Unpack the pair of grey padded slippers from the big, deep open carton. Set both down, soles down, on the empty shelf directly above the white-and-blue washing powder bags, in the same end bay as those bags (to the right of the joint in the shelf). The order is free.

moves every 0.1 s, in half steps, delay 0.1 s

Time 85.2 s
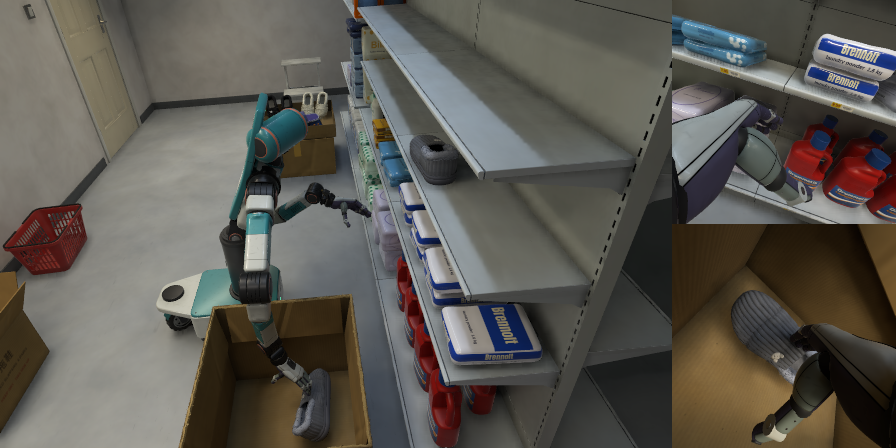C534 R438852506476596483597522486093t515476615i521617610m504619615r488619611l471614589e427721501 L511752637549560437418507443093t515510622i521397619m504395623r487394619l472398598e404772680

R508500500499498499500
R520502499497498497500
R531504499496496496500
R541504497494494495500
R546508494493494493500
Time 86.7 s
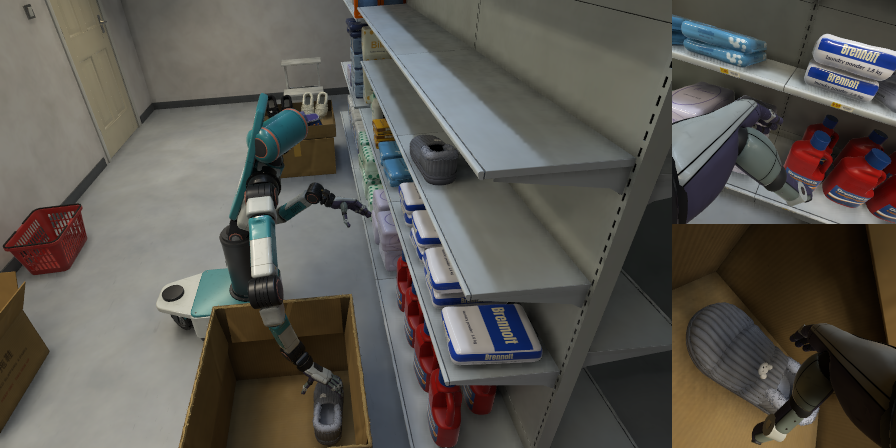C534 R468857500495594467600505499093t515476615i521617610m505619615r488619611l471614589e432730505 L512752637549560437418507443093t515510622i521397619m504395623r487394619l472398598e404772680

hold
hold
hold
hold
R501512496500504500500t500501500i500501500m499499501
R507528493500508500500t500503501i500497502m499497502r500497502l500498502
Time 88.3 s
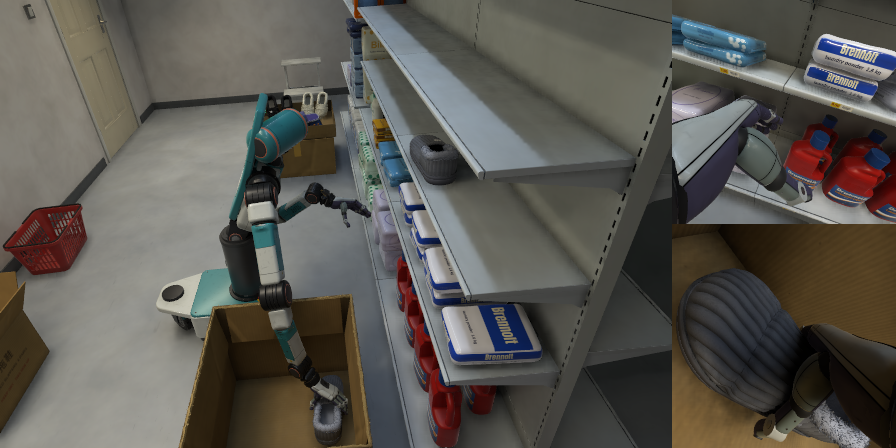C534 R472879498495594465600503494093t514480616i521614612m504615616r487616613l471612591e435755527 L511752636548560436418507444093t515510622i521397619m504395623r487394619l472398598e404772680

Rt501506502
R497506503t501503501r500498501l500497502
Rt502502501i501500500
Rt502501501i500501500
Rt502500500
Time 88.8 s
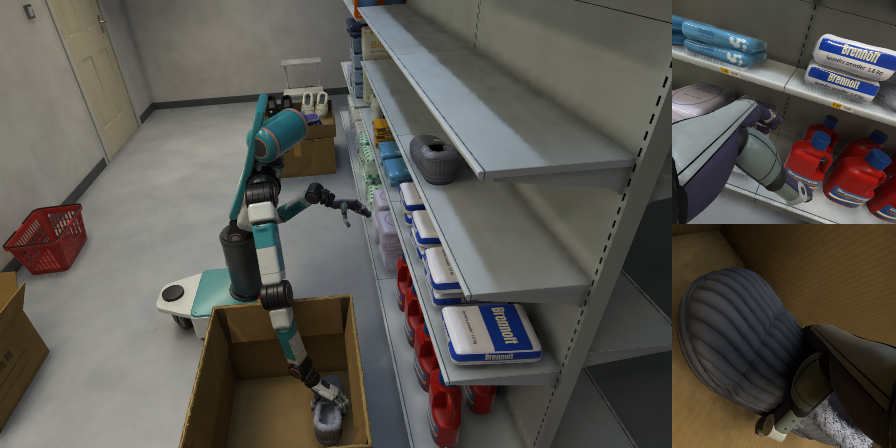C534 R473879498495593465600503494093t513483617i521613613m504614617r487612616l471607594e435756528 L511752637549560437418507443093t515510622i521397619m504395623r487394619l472398598e404772680

Rr501498501
hold
hold
Rt501500500
Rr500498501
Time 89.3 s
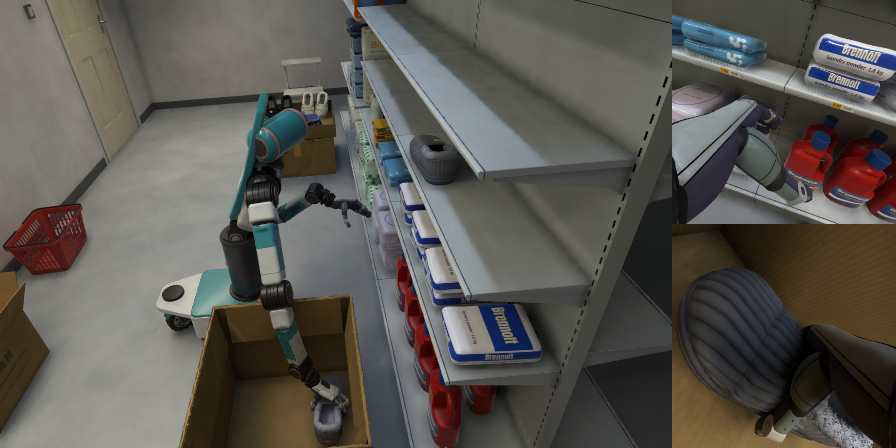C534 R473879498495594465600503494093t514482617i521614612m504614617r487612616l471607594e435756528 L512752637549560437418506443093t515510622i521397619m504395623r487394619l472398598e404772680

Rt501499500
hold
Rt502500500
Rt502506503i500497502m500499501
Rt502513504i500494503m500497501
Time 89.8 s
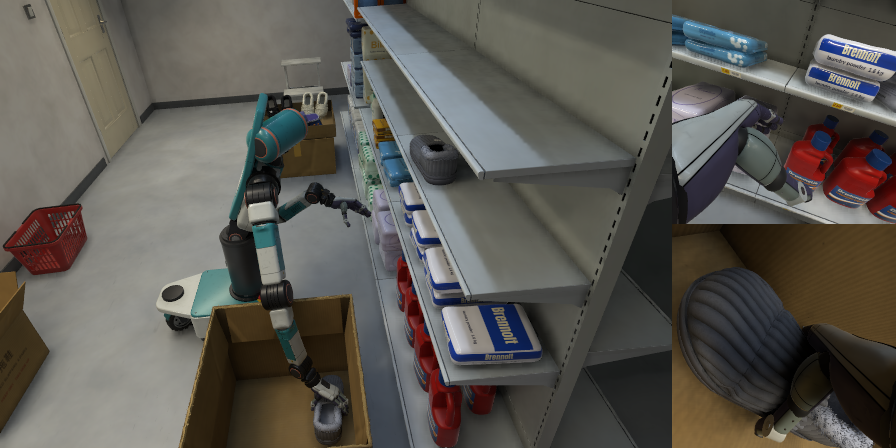C534 R473879498495594465600503495093t514482617i521614612m504614617r487612616l471607594e435756528 L511752637549560437418507443093t515510622i521397619m504395623r487394619l472398598e404772680

Rt502519505i500491504m500495502l500498502
Rt502518504i500492503m500495501r501497501
R494496503503502503500t502516504m500497501l500497502
R496484504504502501500i500495502m500498501
R499466504t502513503r500498501
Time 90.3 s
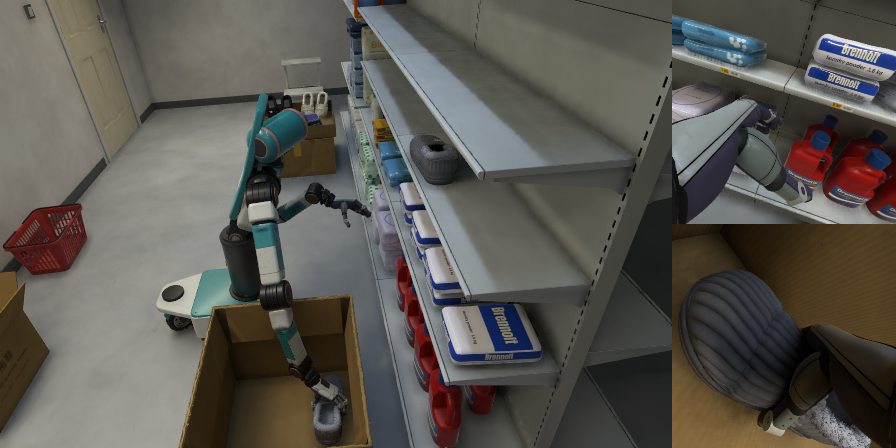C534 R472879498494594465600504494093t513490619i521608615m504609619r487610617l471607595e435754527 L511752637549560437418506443093t515510622i521397619m504395623r487394619l472398598e404772680

R500444503t501513503i500495502m500499501r500497502l500498502e497438438
R501422499t499513502i500494502m500498501l500497502
R499408499t498513502i500493503r500496502
R499400499t498514502i500493503m500498501l500497502
R500398497i500493503m500498501r500496502
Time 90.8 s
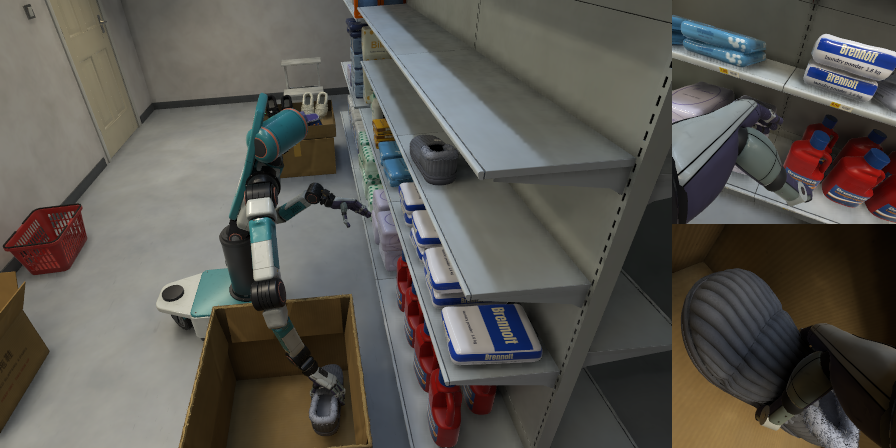C534 R472860499494594466600504493093t517493622i521607616m504606621r487609618l471603597e433737510 L511752636548560436418507443093t515510622i521397619m504395623r487394619l472398598e404772680

R498400496t498514502i500493503m500497501r500496501
R491402492t498519503i500489505m500494503r500494501l501496502
R482402484r501492501l501495503
R476406478t498521502i500487505m500493502r501492501l500494503
R474412476
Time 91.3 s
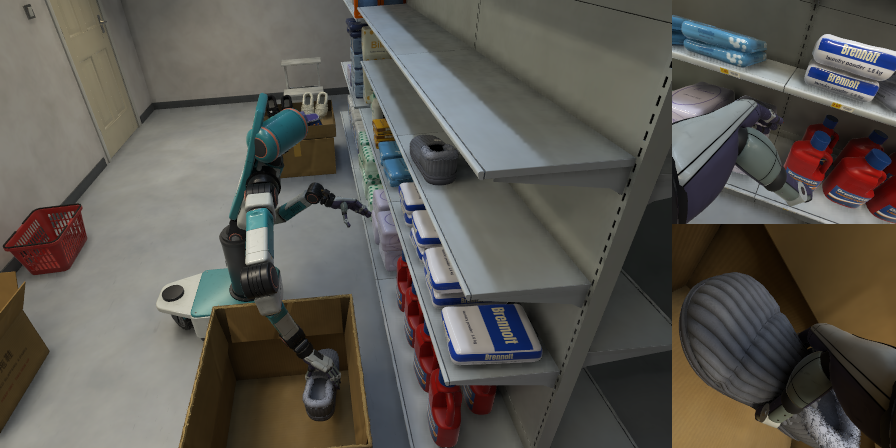C534 R469833496495594466600504494093t517493623i520604619m504602623r487603619l472600599e432711497 L512752637549560437418507443093t515510622i521397619m504395623r487394619l472398598e404772680

R471420476
R474432478t499521501
R481444482r500498500
R488466489
Rt499521501i501490503m500497500r500497500
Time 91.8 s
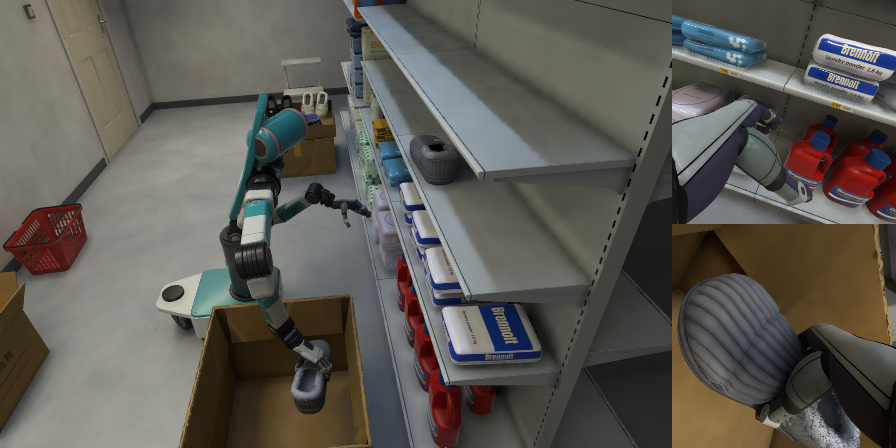C534 R463814490495594467600504494092t517494622i520602620m504599624r488600619l472598600e432689494 L511752637549560437418507443093t515510622i521397619m504395623r487394619l472398598e404772680

Rl500498501
Rm500497500
R500498500t499522501i500490503m500496500
L500500500
Ri500490503r500497500l500498501 L500498500
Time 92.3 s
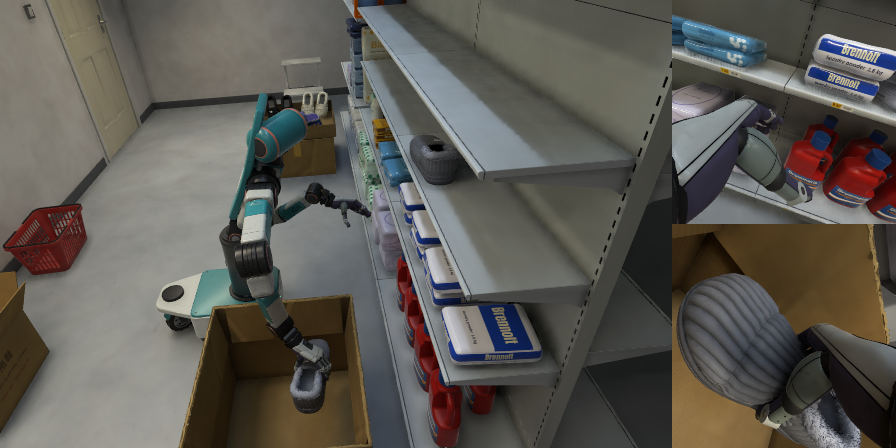C534 R463814490494594467600504494090t517494622i521601620m504598623r488599619l472597601e432687494 L511752637549560437418507443093t515510622i521397619m504395623r487394619l472398598e404772680

Rt499522501i500489503
hold
Rl500498501
Rt499523501
L499500501
Rl500498501
Rm500496500
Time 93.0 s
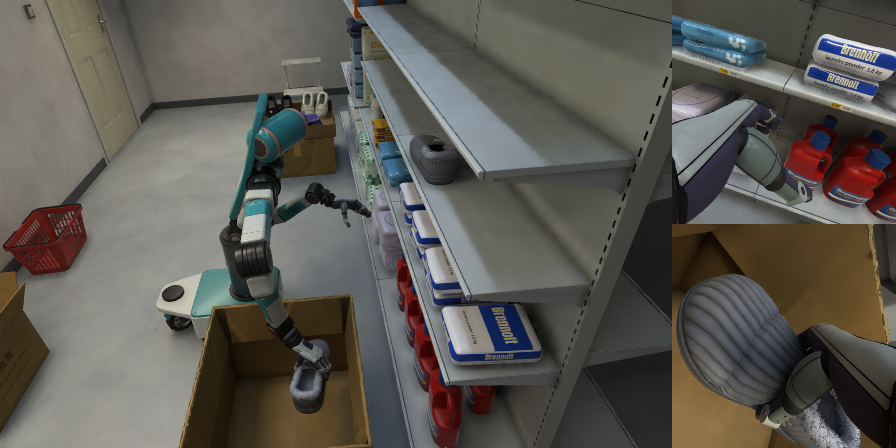C534 R463814490494594467600504494089t517494622i521600620m504597623r488597619l472597601e432687494 L512752637548560436418507443093t515510622i521397619m504395623r487394619l472398598e404772680

R500498500
hold
Rr500498501
hold
hold
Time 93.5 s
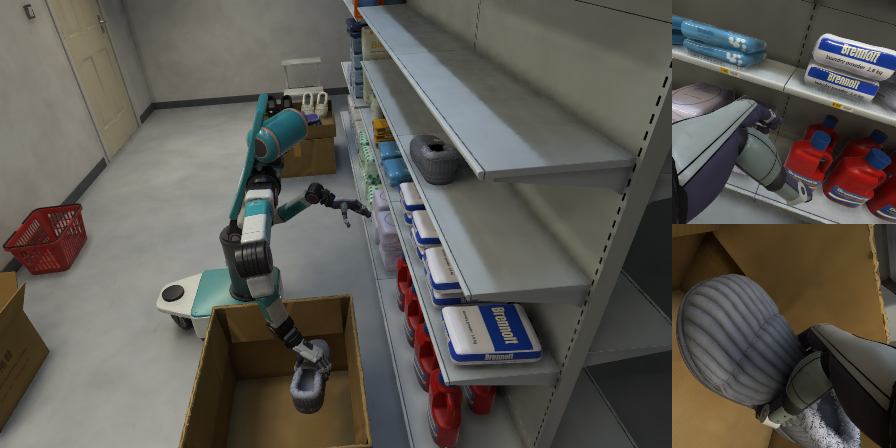C534 R463814490494594467600504494089t517495622i521600620m504597623r488597619l472597601e431687494 L511752637548560436418507443093t515510622i521397619m504395623r487394619l472398598e404772680

R500498500l500498501 L500500500
R501498501
hold
R501498501
hold
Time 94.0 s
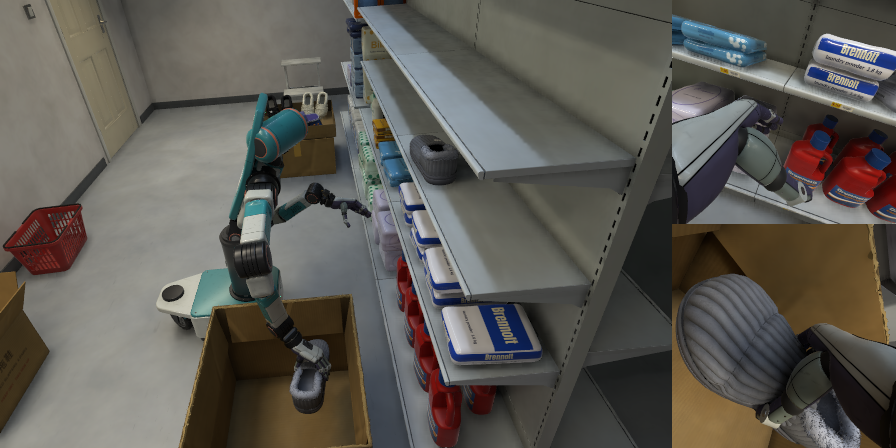C534 R463814490494594467600504494089t517495622i521599620m504597623r488597619l472596601e431688494 L511752637549560437418507443093t515510622i521397619m504395623r487394619l472398598e404772680

L500498500
hold
Rr500498500
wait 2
Ri500490502r500498500
hold
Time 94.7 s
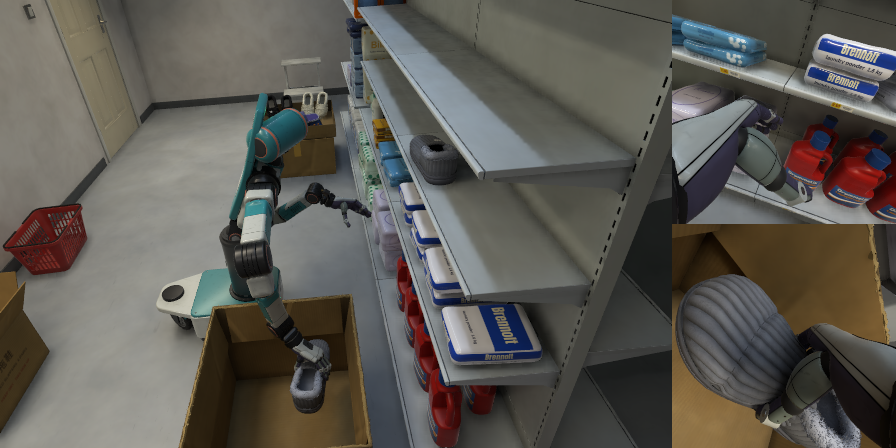C534 R463814490494594467600504494088t518495622i521599620m504597623r488597619l472596601e432688494 L512752637549560437418507443093t515510622i521397619m504395623r487394619l472398598e404772680

hold
hold
hold
L500500500
hold
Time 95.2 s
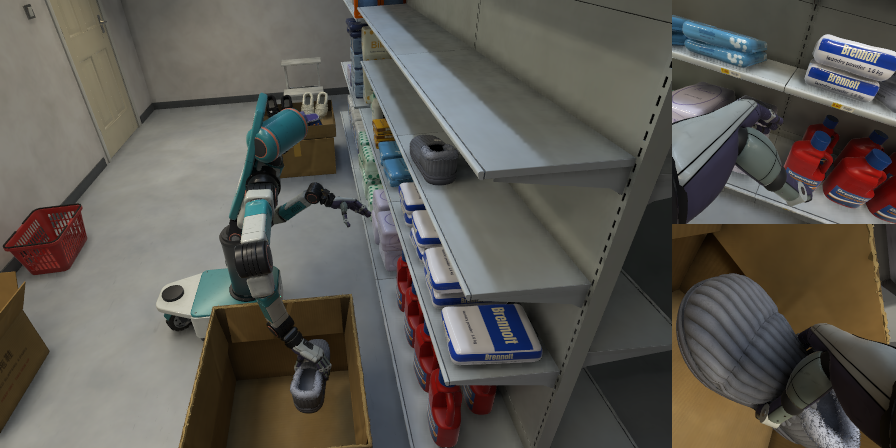C534 R463814490495594467600504494088t518495622i520599620m504597623r488597619l472596601e432688494 L511752637549560437418507443093t515510622i521397619m504395623r487394619l472398598e404772680

hold
hold
hold
hold
hold
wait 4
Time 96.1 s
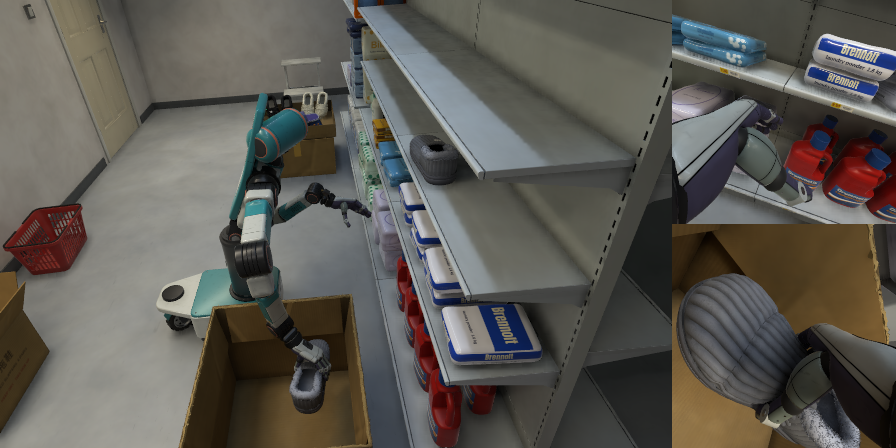C534 R463814490494594467600504494088t518495622i520599620m504597623r488597619l472596601e432687494 L512752637548560437418507443093t515510622i521397619m504395623r487394619l472398598e404772680

hold
hold
hold
R500498500
R501498501 L499500501
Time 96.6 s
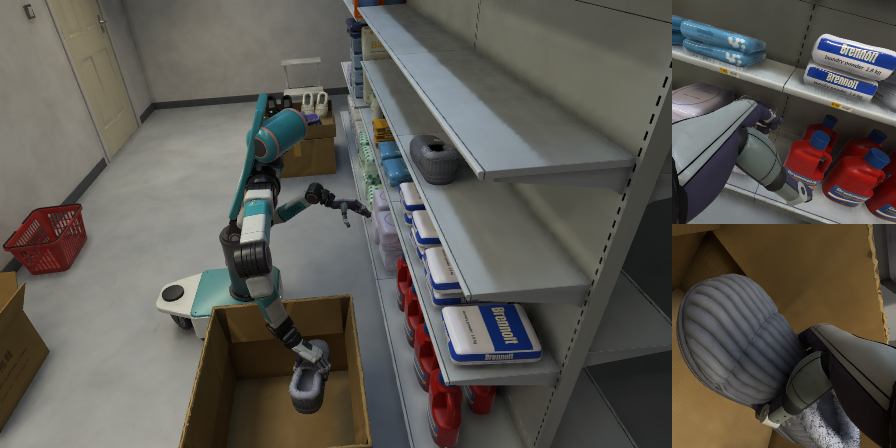C534 R462814490494594467600504493088t518495622i520599620m504597623r488597619l472596601e431687494 L511752636548560436418507444093t515510622i521397619m504395623r487394619l472398598e404772680

hold
hold
R501498501
hold
R500498500 L500498500
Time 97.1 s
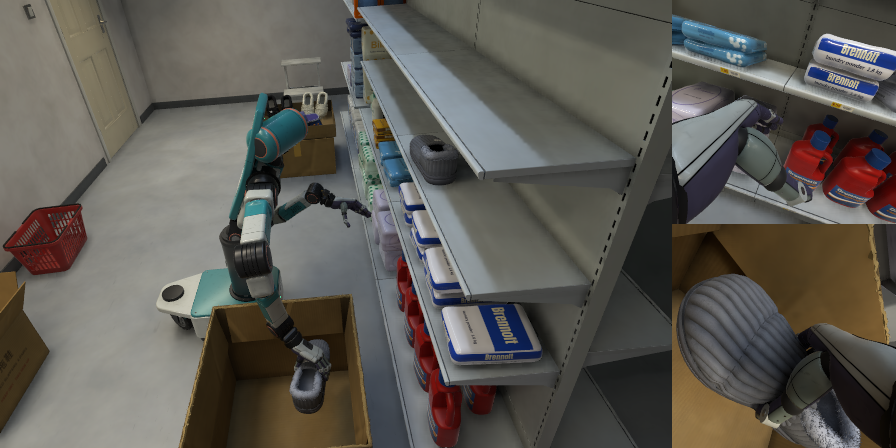C534 R463814490494594467600504494088t518495622i520599620m504597623r488597619l472596601e431688494 L511752637549560437418507443093t515510622i521397619m504395623r487394619l472398598e404772680

hold
hold
hold
hold
hold
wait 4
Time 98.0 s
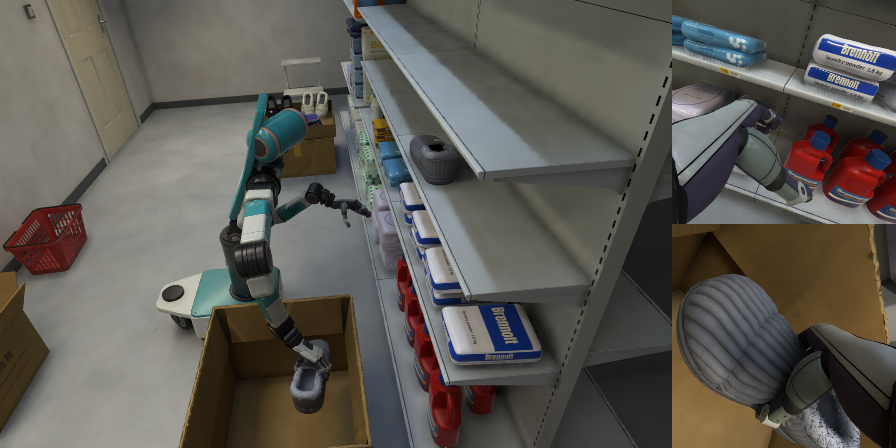C534 R463814490494594467600504494088t518495622i520599620m504597623r488597619l472596601e432688494 L511752637549560437418507443093t515510622i521397619m504395623r487394619l472398598e404772680

hold
hold
hold
hold
hold
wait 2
